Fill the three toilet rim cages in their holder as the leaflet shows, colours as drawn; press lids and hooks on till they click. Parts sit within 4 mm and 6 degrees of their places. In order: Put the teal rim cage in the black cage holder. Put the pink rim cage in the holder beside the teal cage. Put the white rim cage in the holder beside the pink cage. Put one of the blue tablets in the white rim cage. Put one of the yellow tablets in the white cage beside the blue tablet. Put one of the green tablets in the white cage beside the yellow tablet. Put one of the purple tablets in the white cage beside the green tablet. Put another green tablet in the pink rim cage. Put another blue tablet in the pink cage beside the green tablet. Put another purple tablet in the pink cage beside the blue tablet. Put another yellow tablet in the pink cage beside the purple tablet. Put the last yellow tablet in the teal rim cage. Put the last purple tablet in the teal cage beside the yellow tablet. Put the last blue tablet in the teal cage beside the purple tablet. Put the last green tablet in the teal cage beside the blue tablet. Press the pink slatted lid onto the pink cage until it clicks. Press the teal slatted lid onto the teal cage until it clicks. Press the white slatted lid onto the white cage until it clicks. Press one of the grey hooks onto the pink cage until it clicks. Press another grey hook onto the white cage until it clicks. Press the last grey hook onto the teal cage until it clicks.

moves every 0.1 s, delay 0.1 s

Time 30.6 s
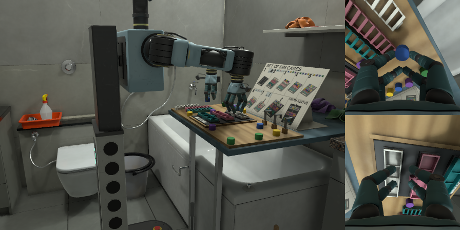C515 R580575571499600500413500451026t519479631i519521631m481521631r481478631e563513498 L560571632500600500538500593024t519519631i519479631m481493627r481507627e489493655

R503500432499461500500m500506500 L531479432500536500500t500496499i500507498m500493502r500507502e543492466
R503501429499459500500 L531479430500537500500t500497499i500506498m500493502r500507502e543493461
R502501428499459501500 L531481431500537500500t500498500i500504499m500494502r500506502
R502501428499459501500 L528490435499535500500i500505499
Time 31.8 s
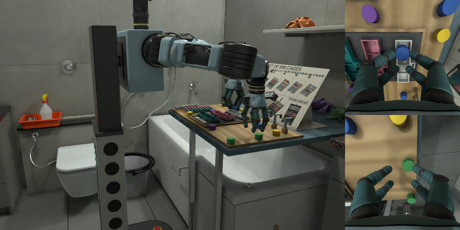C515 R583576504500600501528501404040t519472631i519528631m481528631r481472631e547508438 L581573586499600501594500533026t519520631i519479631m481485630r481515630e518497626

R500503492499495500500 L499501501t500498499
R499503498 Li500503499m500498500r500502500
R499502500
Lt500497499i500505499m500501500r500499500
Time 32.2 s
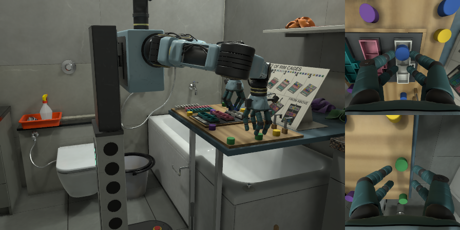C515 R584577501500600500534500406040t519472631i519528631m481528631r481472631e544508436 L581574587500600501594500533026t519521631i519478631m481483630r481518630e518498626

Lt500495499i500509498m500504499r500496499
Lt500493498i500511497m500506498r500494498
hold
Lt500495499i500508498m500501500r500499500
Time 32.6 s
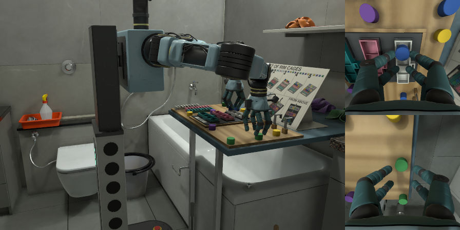C515 R584577501500600500534500406040t519472631i519528631m481528631r481472631e545508436 L581574587500600501594500533025t519520631i519479631m481486629r481514629e518498626

Lt500496499i500506498m500498501r500502501
Lt500497499i500505498m500496501r500504501
Li500504499m500496501r500504501
R498499502 L498499502t500498500
Lt500497500i500506499m500499501r500501501
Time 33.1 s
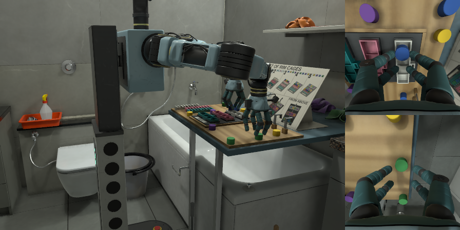C515 R584577501500600500534500406040t519472631i519528631m481528631r481472631e545508436 L581574587500600501594500533026t519520631i519479631m481485630r481516630e518498626

Lt500495499i500509498m500503500r500497500
Li500508498m500503499r500497499
Lt500496499i500506499m500501500r500499500
Lt500497499i500505499m500498500r500502500
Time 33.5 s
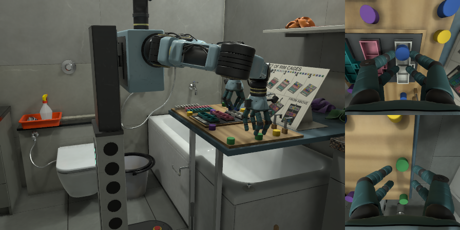C515 R583577501500600500534500406040t519472631i519528631m481528631r481472631e545508436 L581574587500600501594500533025t519520631i519479631m481486630r481515630e518498626

Li500504499
L499501501t500498500i500504499m500497501r500503501
L500503501i500503499
L500506501m500498500r500502500
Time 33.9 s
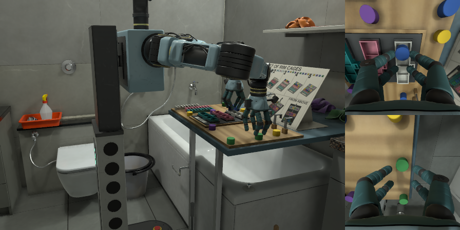C515 R583577501500600500534500406040t519472631i519528631m481528631r481472631e545508436 L581574587500600501594500533026t519521632i519479631m481483630r481517630e518498626

L500509501t500498499m500498500r500502500
L499510501t500499500i500502500m500499500r500501500
L499507501t500501500i500501500m500501500r500499500
L498504501t500502500i500498500m500499500r500501500
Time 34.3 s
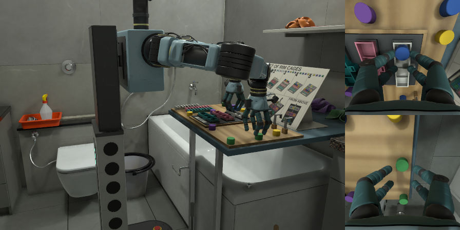C515 R583577501500600500534500406040t519472631i519528631m481528631r481472631e545508436 L581577587499600501594500534027t519521632i519478632m481482630r481519630e518499625

Lt500504500i500496500m500496500r500504500
L498497500t500508499i500491499m500490500r500508500
L499492500t500506500i500495500m500488501r500508501
L501486502499499499500m500492501
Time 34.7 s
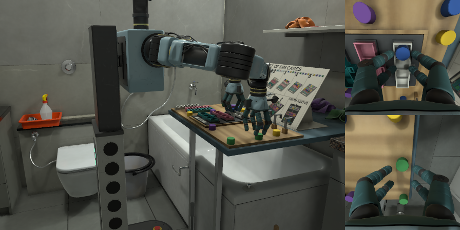C515 R583577501500600500534500406040t519472631i519528631m481528631r481472631e545508436 L581577587500600501594500533038t519527632i519473631m481477630r481523631e518500625

L503483505497498499500m500497501
L508485509494496498500t500499500r500502500
L513490514490494496500
L518495518488492495500
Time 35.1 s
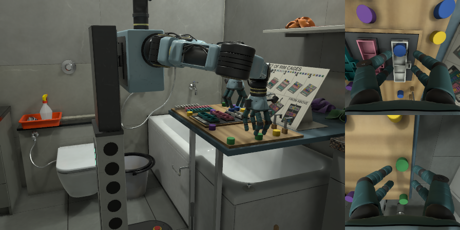C515 R583577501500600500534500406040t519472631i519528631m481528631r481472631e545508436 L583573588501600498593500536041t519529632i519472632m481472631r481527631e518498627

L521498521486491493500
L523498522485491492500
L523498523485490492500
L522498523486490492500
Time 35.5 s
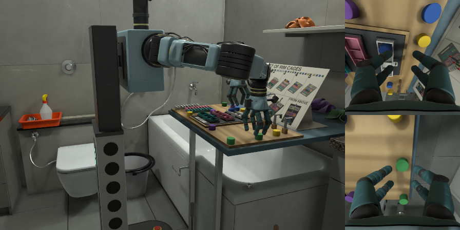C515 R583577501500600500534500406040t519472631i519528631m481528631r481472631e545508436 L590571594508598482590500544040t519528632i519472632m481472632r481528631e515501631

L521499521487490492500
L517501518490492492500
L512506513492494494500
L507509508495496496500
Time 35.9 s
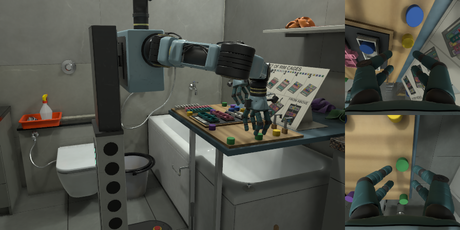C515 R583577501500600500534500406040t519472631i519528631m481528631r481472631e545508436 L599571602521592468584501555040t519528632i519472632m481472632r481528631e513506634

L503510505
L500509501
L499506500500500499500
hold
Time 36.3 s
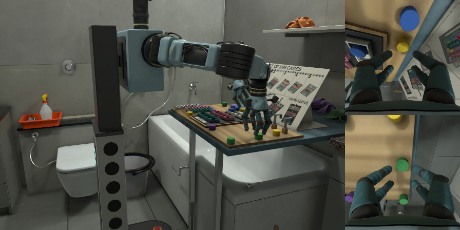C515 R583577501500600500534500406040t519472631i519528631m481528631r481472631e545508436 L601574603523591465582501557040t519528632i519472632m481472632r481528631e513509634

hold
hold
L499506501
L499512500t500494500i500506500m500506500r500495500
L499515500
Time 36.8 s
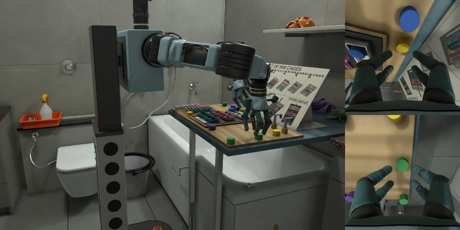C515 R583577501500600500534500406040t519472631i519528631m481528631r481472631e545508436 L601576603524591465582500557040t519528632i519472632m481472632r481528631e513510634

L499513500t500493500i500506500m500506500r500495500
Li500505500m500505500r500495500
Lt500496499i500505499m500505499r500496499
L496496498500501499500t500492497i500512496m500511496r500490497
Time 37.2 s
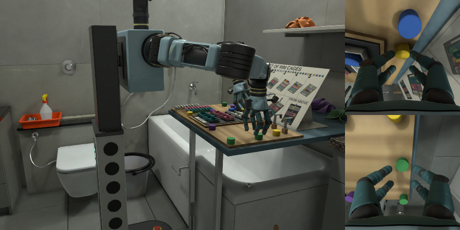C515 R583577501500600500534500406040t519472631i519528631m481528631r481472631e545508436 L601580603524591465582500557028t519521632i519478632m481478631r481523631e514512633

L494490495500502499500t500490496i500515495m500514495r500487496
L489477488500504500500t500492497i500512496m500508497r500492497
L484466480500507500500t500495499i500510497m500501500r500498500
L476465470500510500500t500496499i500507497m500496501r500504501
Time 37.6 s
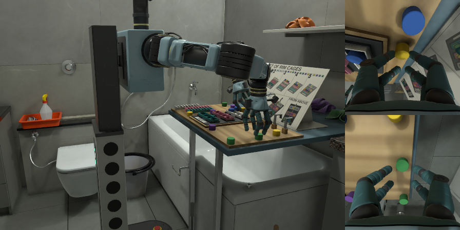C515 R583577501500600500534500406040t519472631i519528631m481528631r481472631e545508436 L600579602524591465583500556024t519519631i519479631m481489628r481513628e513510635

L470471462500512500500t500497499i500505498m500494502r500506502e494480510
L467477459499513501500t500498499i500504499m500494502r500506502
L468483460499513501500i500504499r500505501
L473495467499511501500t500495499i500508498m500501500r500499500
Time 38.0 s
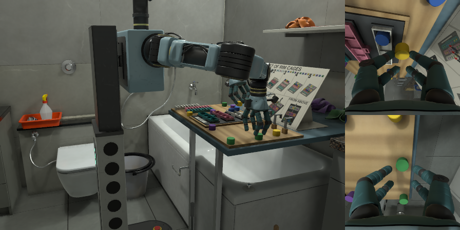C515 R583577501500600500534500406040t519472631i519528631m481528631r481472631e545509436 L591567590520591463590499544026t519520631i519478631m481485629r481516629e510503639

L480507477500508501500t500493498i500512497m500506498r500494498
L488516487500505501500t500491498i500515496m500509497r500491497
L494519495t500492498i500513496m500506498r500494498
L497515499t500493498i500511496m500501499r500499499
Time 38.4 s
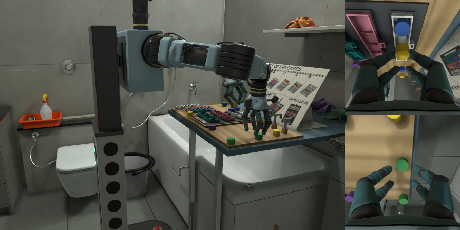C515 R583577501500600500534500406040t519472631i519528631m481528631r481472631e545509436 L584568580515591461594500535025t519520631i519479631m481488628r481513629e510503639

L499509500t500495498i500508497m500496501r500504501
Lt500497499i500506498m500494502r500506502
Lt500498499i500505499m500493502r500506502
Lt500496499i500507498m500497501r500503501
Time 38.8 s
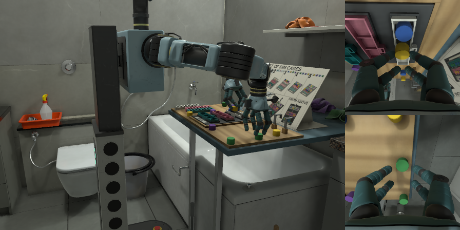C515 R583577501500600500534500406040t519472631i519528631m481528631r481472631e545509436 L583572580514591461594500534025t519520631i519479631m481488628r481514628e510505639

Lt500494498i500510497m500502499r500498499
Lt500492498i500513496m500507498r500494498
Lt500491498i500514496m500507498r500493498
L499500501i500515495m500506498r500494498
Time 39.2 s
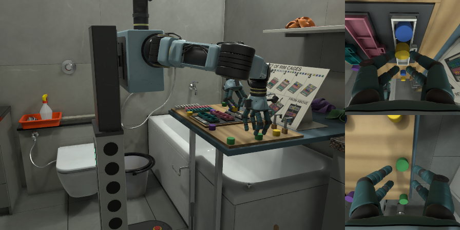C515 R583577501500600500534500406040t519472631i519528631m481528631r481472631e545509436 L583572580514591461594500534025t519520631i519479631m481487629r481515629e510505639

L500503501i500513496m500502500r500498500
L500506500t500494498i500510497m500497501r500502501
L500509500t500495499i500508498m500494502r500506502
L499509500t500498499i500504499m500498500r500502500
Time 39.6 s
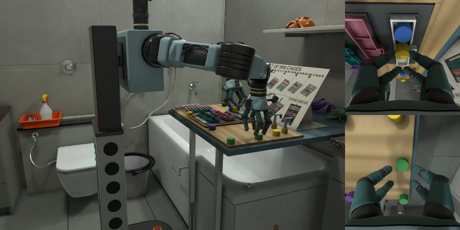C515 R583577501500600500534500406040t519472631i519528631m481528631r481472631e545509436 L584573580514591461594500534024t519520631i519479631m481491628r481510628e511505638

L499507501t500499500i500501500m500502499r500498499
R499502501 Lt500502500i500498500m500502499r500499499
R499508501500501500500 Lt500504500i500496500m500498500r500502500
R499512501t500505500i500494500m500495500r500505500 L499497501500501500500t500508500i500492500m500488502r500510502
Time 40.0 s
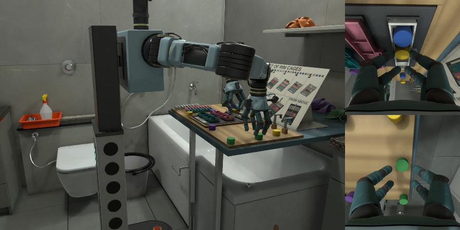C515 R583577501500600500534500406040t519472631i519528631m481528631r481472631e545509436 L584576580514591461594500534026t519520631i519478631m481489628r481512628e511507638

R499512501 L499491502500503500500m500486503r500512503
R499509501501500499500t500505500m500495500 L499485505501507500500t500504500i500497500m500487503r500512503
Rt500505500i500495500m500495500r500505500 L499481509502513500500m500491502
R498499505500497499500t500501500i500498500m500499500r500501500 L500483514503520501500r500505501
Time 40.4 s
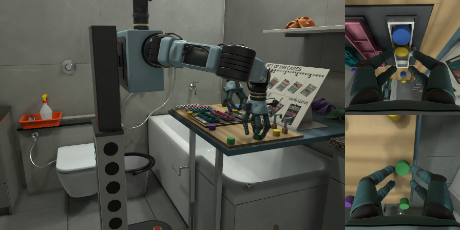C515 R584581501499600500533500406032t519476631i519524631m481524631r481476631e545510437 L584574580513591460595500532040t519528631i519471631m481479630r481521630e511506638

R499494513500491500500t500507498i500488496m500489496r500511497e510497511 L501487519504528501500m500497500r500503500
R500485528500482500500t500513495i500478491m500479492r500520492 L501492524506534500500
R501475545500472500500t500518493i500473488m500474489r500525489 L501494527506538500500m500499500
R501472560500462500500t500516495i500476490m500483493r500517493 L501495528507540499500r500501500
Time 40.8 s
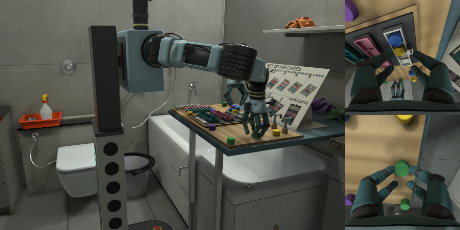C515 R584580505500600500542500409024t519479630i519520631m481514628r481486629e548509439 L584569587501593463600500501041t519528631i519471631m481473631r481527631e513505635

R502479570500456500500t500514495i500478491m500493497r500507498 L500495528507540498500
R501488574500452500500t500511497i500481494m500497500r500503500 L500495528507541497500
R501493576501451500500t500509498i500484495m500500501r500500501 L500494528506541497500
R501495577501451499500t500507498i500487496m500503501r500497501 L500494528506541496500
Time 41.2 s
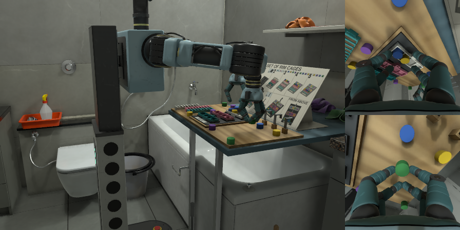C515 R585573527499600500580500440024t519480630i519520631m481506626r481493626e558509456 L585567596487595473589500455041t519528631i519472631m481472631r481528631e517505628

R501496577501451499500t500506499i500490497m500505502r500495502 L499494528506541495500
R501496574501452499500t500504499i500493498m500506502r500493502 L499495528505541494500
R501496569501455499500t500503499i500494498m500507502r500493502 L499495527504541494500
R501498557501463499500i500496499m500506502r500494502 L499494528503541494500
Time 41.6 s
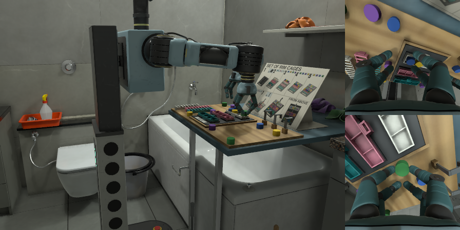C515 R586572554499600499600501495025t519479631i519520631m481510628r481489628e564509481 L585566606482598487557499418041t519528631i519472631m481472631r481528631e519504624

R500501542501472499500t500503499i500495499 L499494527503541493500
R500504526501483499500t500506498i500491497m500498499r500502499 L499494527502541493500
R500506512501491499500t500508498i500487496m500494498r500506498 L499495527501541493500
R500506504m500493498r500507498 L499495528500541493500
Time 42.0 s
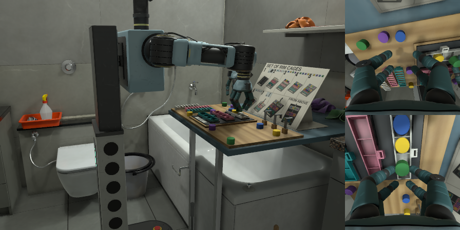C515 R587572570499600499595501531025t519479630i519520631m481515630r481484630e563510498 L586564617487599498511499401041t519528631i519472631m481472631r481528631e517502628

R500505500t500508498i500486496m500495498 L499494528499540493500
Ri500488496m500498499r500502499 L499499527498539494500
Rt500506499i500490497m500502501r500498501 L499508525498536495500
Rt500504500i500492498m500504502r500496502 L499519521498531495500
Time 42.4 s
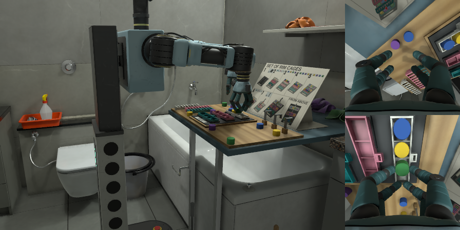C515 R587574572500600500594500534024t519480630i519520631m481509627r481490628e563510499 L586563626495600501464499407041t519528631i519472631m481472631r481528631e513500635

Ri500494498m500506502r500494502 L499528515498523496500
Rt500503500i500495499m500506502r500494502 L498531509499515498500
Rt500503499i500496499m500505501r500495501 L498529504
Rt500502499i500497499m500504501r500496501 L499522501
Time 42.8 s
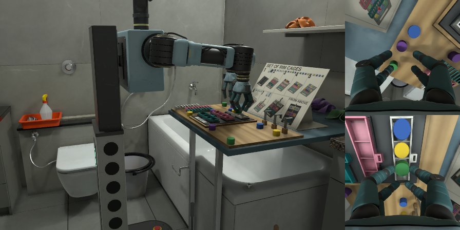C515 R587574572500600500594500534025t519479632i519520631m481513629r481485630e563511499 L586571633499600500437499422041t519528631i519472631m481472631r481528631e511505638

L499513499
Rr500498500 L499505499
Rt500504498i500493498m500498499r500502499
Rt500506498i500490497m500495498r500505498 L498500499
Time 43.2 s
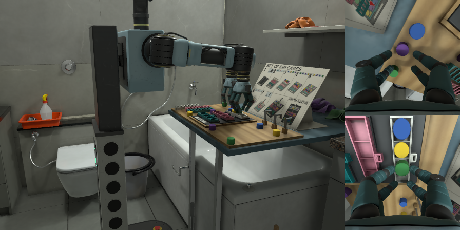C515 R587574572500600500594500534026t519479631i519521631m481517630r481482630e563510499 L587577633499600500435499424041t519528631i519472631m481472631r481528631e511508637

Rt500507498i500488497m500493498r500507498
Rt500509498i500485495m500491497r500509497
hold
Rt500508498i500487496m500497499r500503499
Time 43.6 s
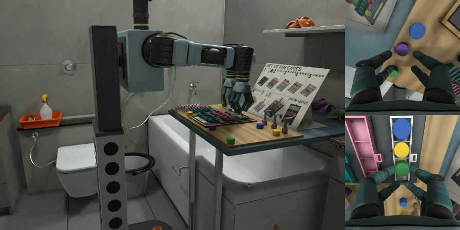C515 R587574572500600500594500534024t519479631i519520631m481511628r481488628e563510499 L586577633500600500435500424041t519528631i519472631m481472631r481528631e511508637

Rt500506498i500490497m500502501r500498501
R499500498t500504499i500492498m500506502r500495502 L499499498
Rt500503499i500494498m500507502r500493502
Ri500495499m500506502r500494502
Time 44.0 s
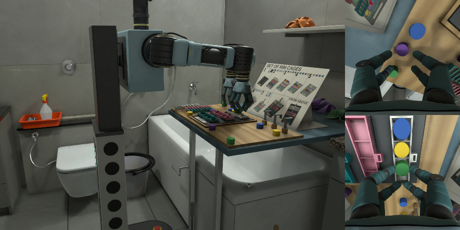C515 R587574571500600500594500534025t519479631i519520631m481511628r481488628e563511499 L586577633500600500435500424041t519528631i519472631m481472631r481528631e511508637

R499499498t500503500i500496499m500505502r500495502 L498499498
Rt500505499i500493498m500501500r500499500
Ri500491497m500498499r500502499
Ri500492497r500502499
